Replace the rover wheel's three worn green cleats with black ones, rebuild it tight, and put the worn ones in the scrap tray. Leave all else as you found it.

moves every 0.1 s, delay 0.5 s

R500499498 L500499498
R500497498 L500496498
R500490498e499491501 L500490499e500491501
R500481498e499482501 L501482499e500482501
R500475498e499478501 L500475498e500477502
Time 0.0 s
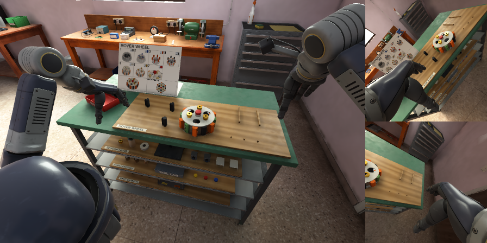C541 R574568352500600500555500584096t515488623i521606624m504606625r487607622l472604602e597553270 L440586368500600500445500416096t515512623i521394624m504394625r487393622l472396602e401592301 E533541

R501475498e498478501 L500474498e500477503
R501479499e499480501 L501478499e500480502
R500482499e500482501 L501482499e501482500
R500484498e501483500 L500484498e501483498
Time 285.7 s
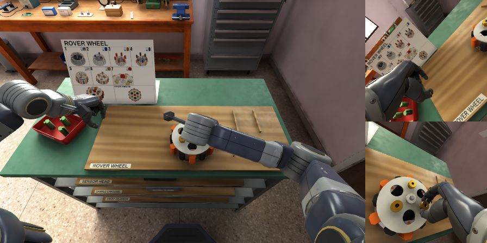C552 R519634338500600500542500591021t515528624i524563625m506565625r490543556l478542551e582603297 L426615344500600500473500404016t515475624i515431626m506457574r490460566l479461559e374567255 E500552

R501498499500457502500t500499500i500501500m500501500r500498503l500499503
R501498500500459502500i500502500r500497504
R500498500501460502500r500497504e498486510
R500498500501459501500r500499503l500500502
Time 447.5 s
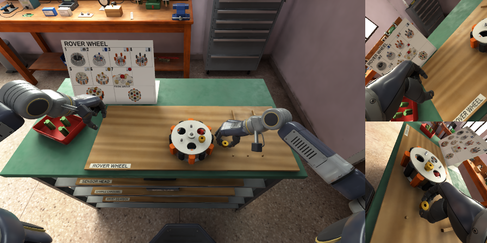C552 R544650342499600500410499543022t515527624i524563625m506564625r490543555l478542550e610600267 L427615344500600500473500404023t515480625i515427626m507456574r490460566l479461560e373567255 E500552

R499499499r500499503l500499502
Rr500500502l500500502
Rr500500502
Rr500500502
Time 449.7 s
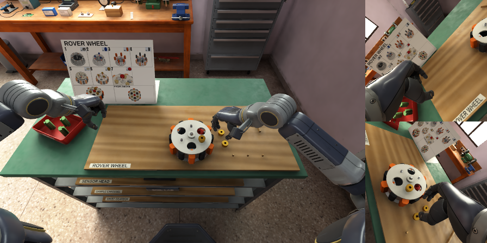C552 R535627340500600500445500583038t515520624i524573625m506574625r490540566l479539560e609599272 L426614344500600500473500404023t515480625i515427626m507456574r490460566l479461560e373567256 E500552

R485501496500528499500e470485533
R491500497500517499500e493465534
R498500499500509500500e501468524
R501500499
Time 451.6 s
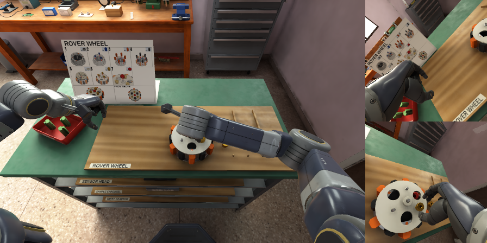C552 R518628338500600500555500584038t515520624i524573625m506574625r490540566l479539560e578597304 L427615344500600500473500404023t515480625i515427626m507456574r490460566l479461560e373567255 E500552

R501504499t500501500i500497500r500500501l500500501
R501502499t500503500i500495500m500496500
Rt500497500i500495500m500496500r500500501
Ri500495500m500496500
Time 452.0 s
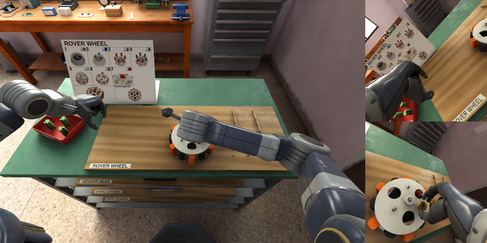C552 R518633338500600500555500584029t515526624i524569625m506570625r490540566l479539559e578599302 L427615344500600500473500404023t515480625i515427626m506456574r490460566l479461560e373567255 E500552

Ri500501500m500496501
Rt500504500i499497499m500499500r500500499l500500499
Rt501515497i499492498m500495498r500500497l500500497
Rt502524493i498487496m500491495l501500497
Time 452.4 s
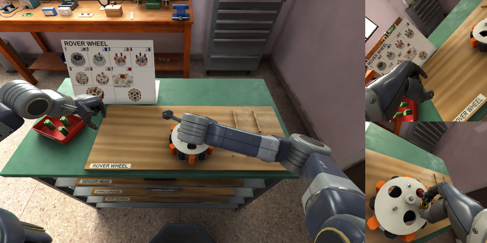C552 R519634338500600500555500584023t515528624i524565625m506567625r490540566l479539560e579599302 L427615344500600500473500404023t515480625i515427626m506456574r490460566l479461560e373567255 E500552

Rt502520493r500500497
Rt502521493i498487496m500490496r500500497l501501497
R501499499500498500500t502521493i498486496r500500497
R500499500500486500500m500490496r500500497
R500499500500472501500t502522493r500500497l500500498e528490492
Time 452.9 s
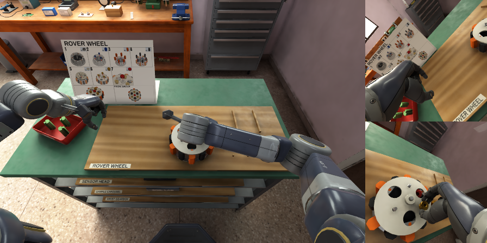C552 R519634338500600500555500584020t515528624i524563625m506563625r490540565l478539559e579599302 L427615344500600500473500404023t515480625i515427626m507456574r490460566l479461560e373567255 E500552

R500499499500466501500t502525491i497487495m499489495l500500498
R500500499500466500500r500501497l500500498e535486486
R500500499501466500500t502517494i498490496m500493497l500501498
R501499499500468501500t502517495i498491497
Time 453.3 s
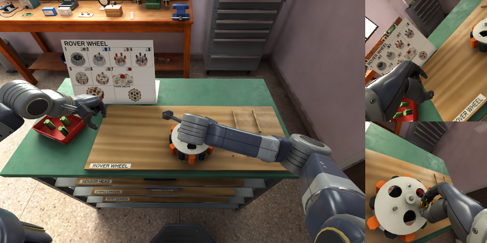C552 R519635338500600500554500584018t515530624i524562626m506562625r490540561l479540555e579599302 L427615344500600500473500404023t515480625i515427626m507456574r490460566l479461560e373567255 E500552

R501499499500481501500t502520494i498489496m500492497r499501499
Rm500492497l500501499
R500499499500499500500t501521493r500501499
Ri497488496r500501499
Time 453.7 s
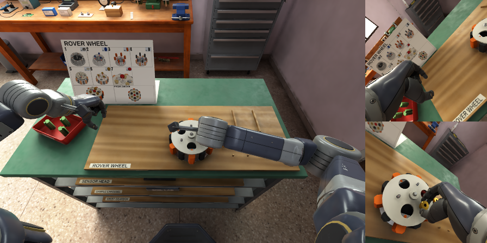C552 R518635338500600500510500600017t515530624i524561625m505562624r490540558l479540553e592594297 L426615344500600500473500404023t515480625i515427626m506456574r490460566l479461560e373567255 E500552

hold
R500500500500497500500t501520493e503495501
R500500499500479500500e516484494
R501500499500460500500
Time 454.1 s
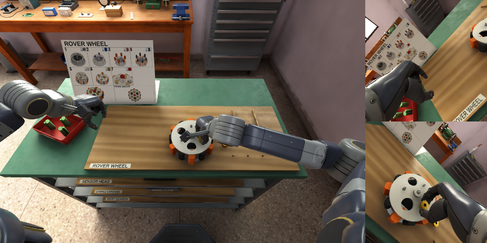C552 R518635338500600500480500598017t516530624i524562625m506562625r490542557l478541551e600590292 L426615344500600500473500404023t515480625i515427626m507456574r490460566l479461560e373567255 E500552

R501500499500457501500
R501500499500461501500t502521493m500491497r500501500
R501500499500464500500e506471505
R501500499500465500500e501476508
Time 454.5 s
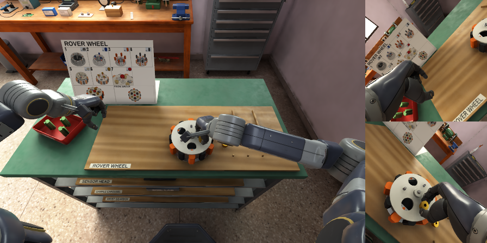C552 R518635338500600500478500597017t516529624i524562625m506562625r490542556l478542551e601589292 L427615344500600500473500404023t515480625i515427626m507456574r490460566l479461560e373567255 E500552

R501500500500465500500
R501500500500465500500
R501500499500461501500e485509514
R501500499499457501500t499521493i498487495m500493497
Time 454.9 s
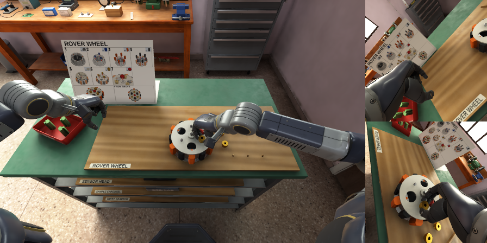C552 R518635338500600500427500568017t516530624i524562626m506562625r490543556l478542551e609577289 L426615344500600500473500404023t515480625i515427626m507456574r490460566l479461560e373567255 E500552

R501500499499454500500e471506526
R501500499500450499500
R500500499500448499500e457496533
R500500499499447500500
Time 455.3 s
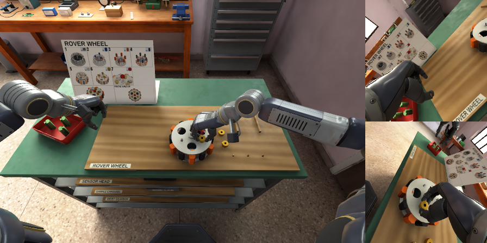C552 R519634338500600500401500514017t517530624i524562626m506562625r490543556l478542551e607573295 L427615344500600500473500404023t515480625i515427626m507456574r490460566l479461560e373567256 E500552

R501500499499447500500e451490528
R501500499500448499500t499518494
R500499499500462499500t499509497i499494498m500496498
R500499499500485499500t501500500i500501500m500499500
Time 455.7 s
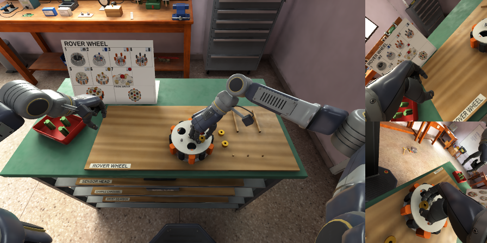C552 R519634338500600500411500454017t517530624i524563626m506562625r490543556l478542551e597575303 L427615344500600500473500404023t515480625i515427626m507456574r490460566l479461560e373567255 E500552

R501500499500514499500t500498500i500501500m500501500e509501497
R502500499500540499500t500497500i500502500m500503500
R502500498500554499500t499496500i499503500m500504500e546511477
R501500498500558500500e549509471
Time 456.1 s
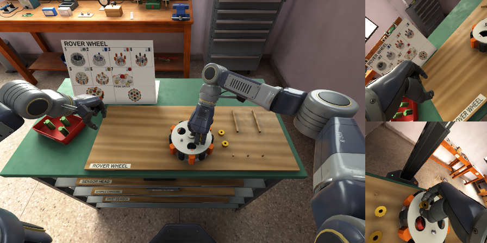C552 R518634338499600500470500404017t516530624i524563625m506563625r490543556l478542551e578571314 L427615344500600500473500404023t515480625i515427626m507456574r490460566l479461560e373567255 E500552

R501499498500558500500i500503500m500503500r500499501l500500501
R501499498500558500500i500502500r500498503l500498504e543502466
R501499498500553501500t499499501r500499503l500499503
R500499498500544501500r500498506l501498505e524486480
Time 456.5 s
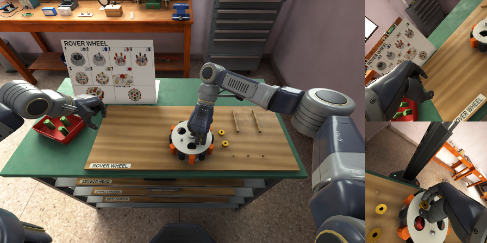C552 R519634338500600500456500410022t517528624i525566626m506565625r490543556l478542551e581572313 L427615344500600500473500404023t515480625i515427626m507456574r490460566l479461560e374567255 E500552

R500500499500538501500t499500500r500499505l500500503e515472491
R500500499500535500500r500500504l500500503
R501500498500533500500r500500502l500500502e504491496
R499500497500531500500r500500502e504521491
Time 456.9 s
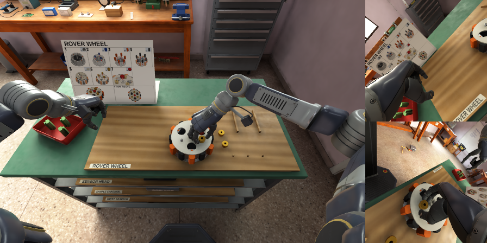C552 R518635339501600500403501477028t517525624i524569626m506568625r490542557l478541552e601574299 L426615344500600500473500404023t515480625i515427626m507456574r490460566l479461560e373567255 E500552

R499500498500531501500e500544488
R500499500501536500500r500500502l501500501e493554489
R501499500501543499500
R501499501500548499500
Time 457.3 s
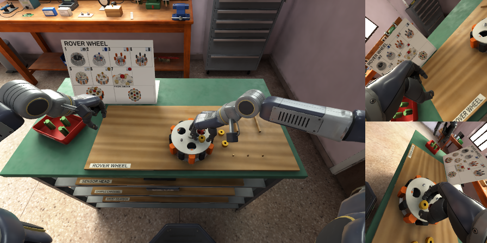C552 R519634339500600500407500537029t516525624i524569626m506568625r490541563l478540557e609564294 L426615344500600500473500404023t515480625i515427626m506456574r490460566l479461560e373567255 E500552

R500500501500553500500l500499501
R500500500500557499500t499504500i500494500m501495500e449529526
R501500499500559499500
R501500498500551498500t500504500i500493499m500495500e446517522
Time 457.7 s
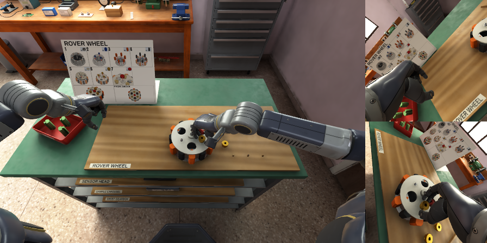C552 R518635338500600499436500577029t516525624i524569626m506569625r490541565l478540558e609580289 L426615344500600500473500404023t515480625i515427626m507456574r490460566l479461560e373567255 E500552

R501500497500529498500t501501500i500498500m500499500
R501500498t502508498i499496498m500497498r500500499l500500499
Rt502516495i498492497m500493496r500500497l501500497
Rt503522492i498489496m499490495
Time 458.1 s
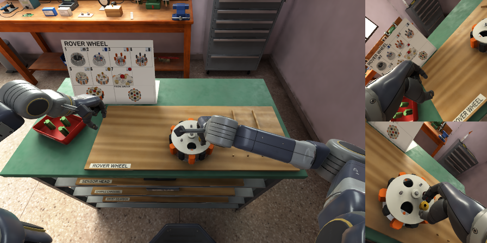C552 R518634339499600500510500600028t515525624i524568626m506568625r490541566l479539560e593595296 L427615344500600500473500404023t515480625i515427626m507456574r490460566l479461560e373567255 E500552

Rt503521493m499491497r500500497l501501497
Ri498489497r500500497l501501497
R501499499500493500500
R501499500500471500500r500500497l500500498e530490491
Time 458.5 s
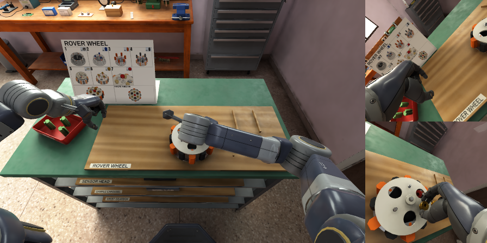C552 R519634338500600501555499584021t514527624i524563626m506564625r490541566l479539560e579600301 L427615344500600500473500404023t515480625i515427626m507456574r490460566l479461560e374567255 E500552

R501500500500451500500t502520493r500500497l500500498e550481482
R501500499500443500500
R501500499499442500500t501521493r500501497l500501498e551471475
R501500499499447501500
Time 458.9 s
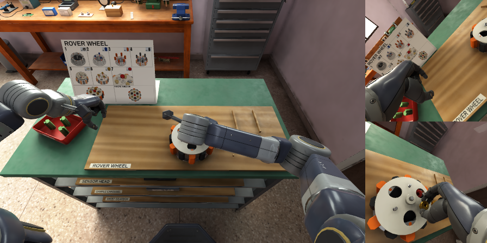C552 R519634338500600501554499584018t514529624i524563625m506563624r490540562l479540556e579600301 L427615344500600500473500404023t515480625i515427626m506456574r490460566l479461560e373567255 E500552

R501500499500453501500
R501500499500457501500t500520493r499501499l500501499e518465497
R501500499500461501500
R501500500500464501500
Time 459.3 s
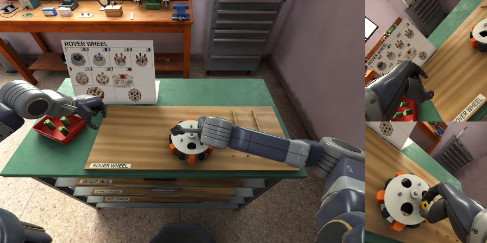C552 R518635339501600500495500600018t516529624i523562625m506562624r491540559l479540553e596593295 L427615344500600500473500404023t515480625i515427626m507456574r490460566l479461560e373567256 E500552

R501500500500464500500t499520493r500501499
R501500500500462500500
R501499501500460501500e482523511
R501500501499456501500
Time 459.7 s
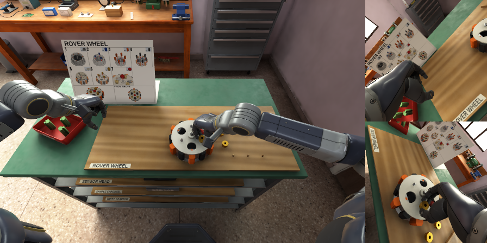C552 R518634338501600500429501570018t516529624i524562625m506562624r490541557l479541552e609578289 L427615344500600500473500404023t515480625i515427626m507456574r490460566l479461560e373567255 E500552

R501500500500448500500
R500500500500443500500
R500500500499441500500e452488538
R500500500500440500500t498519494i498488496e448480537
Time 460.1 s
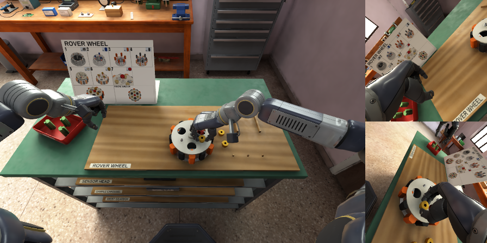C552 R519634338501600500402501522018t515529624i524563625m506562624r490542556l478541551e608575292 L427615344500600500473500404023t515480625i515427626m507456574r490460566l479461560e373567256 E500552

R500500500500441500500e447479531
R500499500500453499500t499511497i499493498m500495498
Rt501501500i500499500m500499500
R500500500500507500500t501499500i500502500m500501500
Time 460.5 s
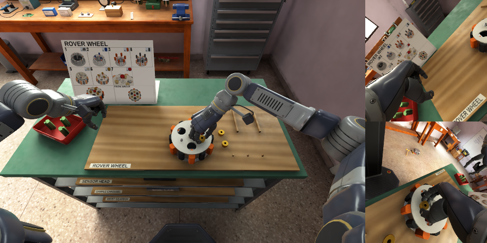C552 R519634338500600500420500440018t515530623i524563625m506562625r490543556l478541551e590578307 L427615344500600500473500404023t515480625i515427626m507456574r490460566l479461560e373567256 E500552

R500500499500535500500t500498500i500503500m500502500e527508488
R500500499500552500500t500497500i499503500m500503500
R501500499500557500500t500497500i500503500m500503500e548514471
R501499498500558500500e547511467
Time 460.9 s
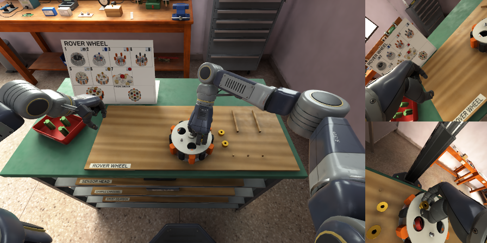C552 R519634338500600499479499402018t514530624i524563625m506563625r490543556l478541551e576572315 L427615344500600500473500404023t515480625i515427626m507456574r490460566l479461560e373567255 E500552

R501498498500558500500t500499500e544505465
R500498498500554501500i500501500m500501500r500500503l500500503
R499499499501547501500m500501500r500499504l500499503e527496475
R499499499501542501500r500498507l501498506
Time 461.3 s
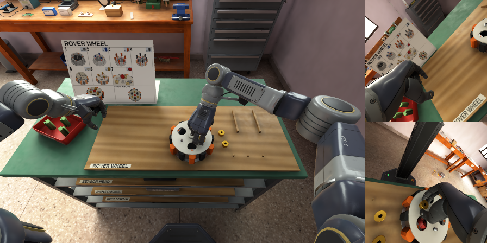C552 R519635338500600500442500419024t515527624i524566626m506566625r490543556l478541551e585576310 L427615344500600500473500404023t515480625i515427626m507456574r490460566l479461560e373567255 E500552

R500499498500539501500m501501500r500499504e513498485
R500500498500538501500r500501503l500500503e505520484
R499500498500538500500r500500502l500500502e495542483
R500499499500541500500r500499503l500500502e488543488
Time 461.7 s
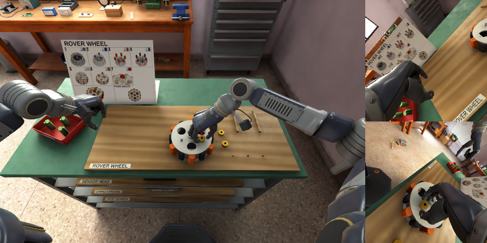C552 R519634338501600500400501491028t515525624i524568626m506568625r490542557l478541552e604578296 L426615344500600500473500404023t515480625i515427626m507456574r490460566l479461560e373567255 E500552

R501499500500544500500
R501500500500546499500
R500500500500551499500
R500500500500556499500t500502500i500494499m500496500e452525524
